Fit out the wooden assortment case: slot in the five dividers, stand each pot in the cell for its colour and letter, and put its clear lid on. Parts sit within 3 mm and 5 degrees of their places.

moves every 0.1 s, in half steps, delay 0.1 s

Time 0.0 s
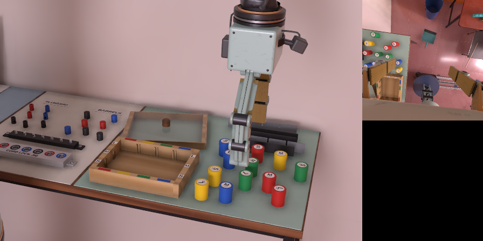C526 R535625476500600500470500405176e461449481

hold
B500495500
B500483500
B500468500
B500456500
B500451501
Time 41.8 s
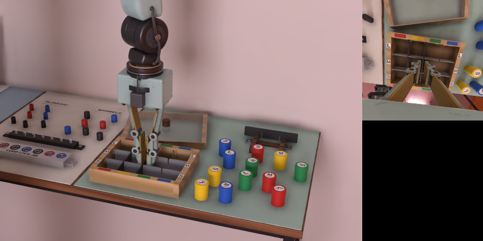C526 R480678553500600500595500470012e461478538

R502470501
R511446505500506500500
R523434512500512500500
R543450523499524502500
R560478532499532502500
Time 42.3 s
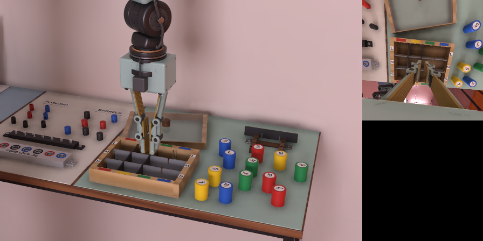C526 R485666555500600500592500462012e455470533

R573500538499538502500
R572502539500538500500
R572502539501538498500
R572502537501538498500
R572500537502538497500
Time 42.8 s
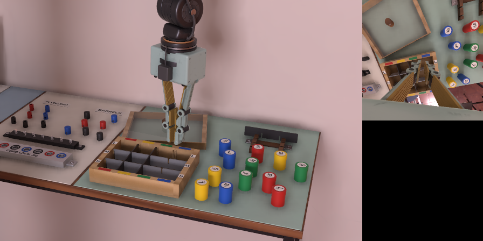C526 R503666565498600499574501433012e462476534

R570500538500538496500
R569500537500538496500
R570502538501538498500
R572500537502538497500
R570502538502538497500
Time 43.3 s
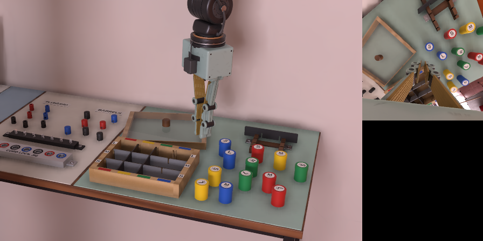C526 R522666575498600499547500412012e469484537

R570500538502538497500
R572502537502538497500
R572502537500538496500
R569502537500538496500
R570500538502538497500
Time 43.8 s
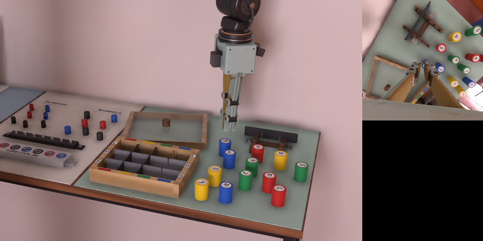C526 R540666584499600499514499401012e476494540

R572500537502538497500
R572500537502538497500
R570502538502536497500
R570502538502536497500
R570504538502534497500
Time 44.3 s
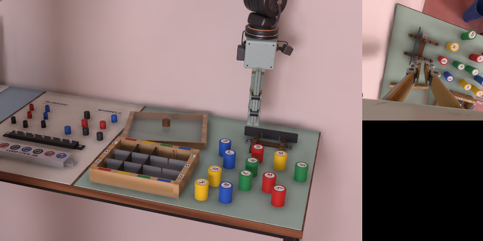C526 R558666594499600499480499402012e483507543

R567508536502522497500
R559514531
R537524519502502497500
R515530510
R502522504
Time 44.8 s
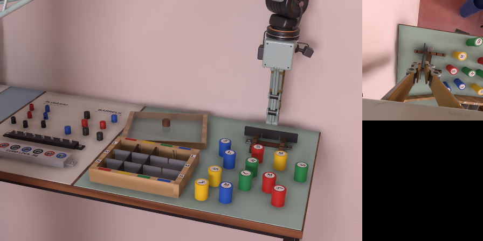C526 R570670600498600500469499405012e490521546

R499510502
R498502499
hold
hold
hold
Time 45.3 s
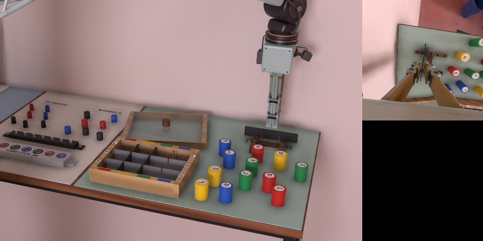C526 R570672600500600500470500405012e489520546

R498508499
R498518499
R497526501498498499500
R497528501
R499522502
R501516498
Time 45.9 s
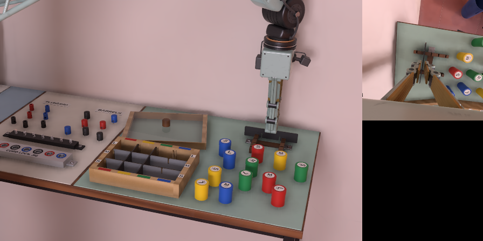C526 R569677600500600500471500404012e490524547

hold
R500502500
hold
R500500500500500500488
hold
hold
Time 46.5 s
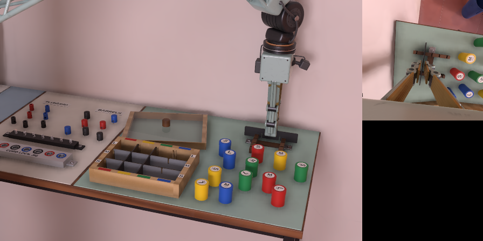C526 R570678600500600500471500404012e490524547

hold
hold
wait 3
R500486500
R500468500
R498436499
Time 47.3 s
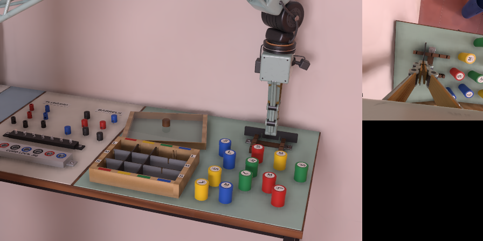C526 R570677600500600500471500404002e490522547

R495418497499498502500
R476428485499486502500
R456456472499472502500
R442484460499464502500
R439492458498462503500
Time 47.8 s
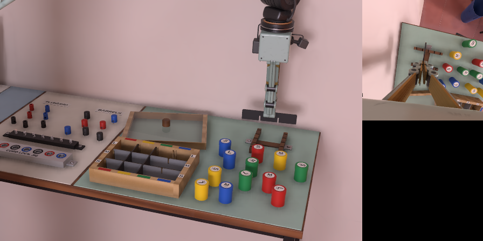C526 R564661596501600500483501401002e483506542

R439500458498460503500
R439500458498460503500
R437500457498462503500
R439500458498462503500
R439500458498462503500
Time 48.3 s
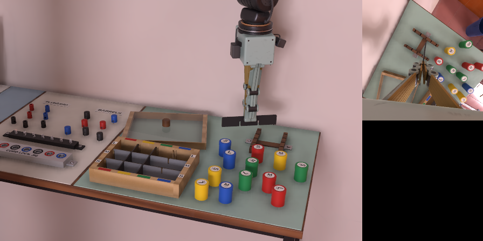C526 R548661585502600501519500402002e476493537

R439500458498462503500
R441500459498462503500
R438500460498460503500
R438498460498460503500
R439498458498462503500
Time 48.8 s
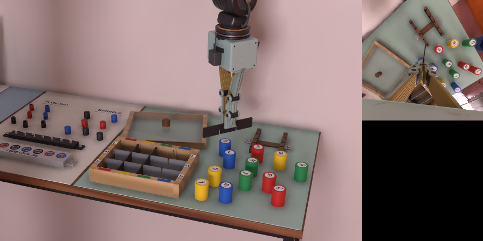C526 R532661575501600501552500414002e470483533

R441500459498462503500
R439502458498462503500
R439500458499462502500
R439498458499462502500
R441500459498462503500
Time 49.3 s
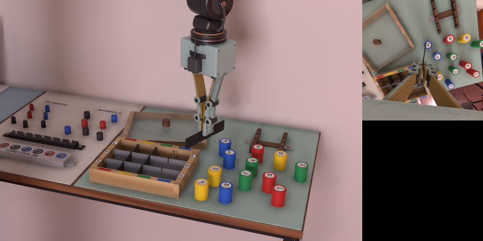C526 R514661563501600501580499440002e464475529

R441500459498462503500
R439500458498462503500
R437500457499464502500
R439502458497474501500
R444506461496486502500
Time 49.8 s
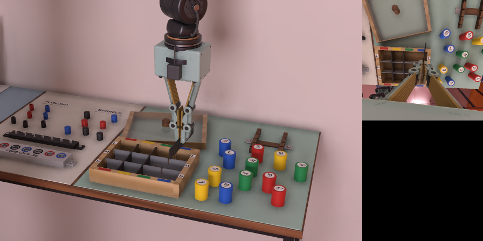C526 R500661553501600501594499467002e459468526

R461516475498496503500
R480524487
R495524497
R500514500
R502506501
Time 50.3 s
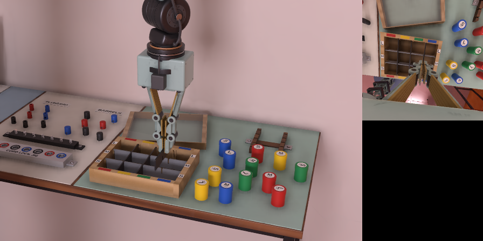C526 R493666548500600500595500470002e460470527

R500504500
hold
hold
hold
R499506502
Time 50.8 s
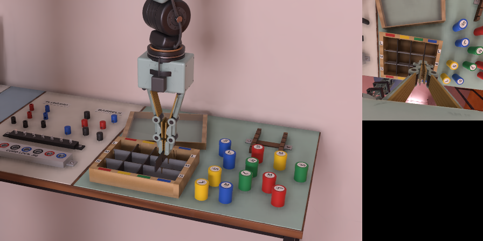C526 R493666548500600500595500470002e461470527

R500512504
R500520504
R499520502
R500522500
R500524500
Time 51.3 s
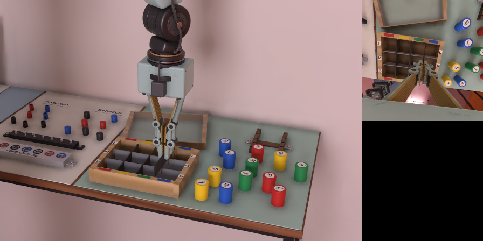C526 R493671549500600500595500470002e463474529

R500530500
R500534500
R500530500
R500522500
R500510500
